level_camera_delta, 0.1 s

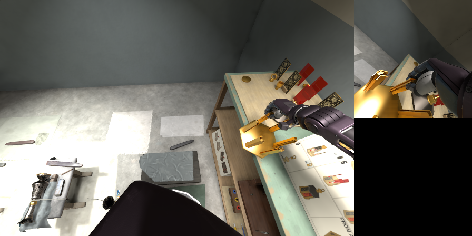R 374 476 334, 0 98 21, -7 -21 97, 1, tips 14 30 104, 21 44 105, 4 44 104, -8 34 48, -18 34 43. Base. Head 35 56. Camera 625, 0 83 55, 100 0 0

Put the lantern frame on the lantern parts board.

R508491516503507500499t503534479i494484492m500486491r500500500l500500500 B500500500
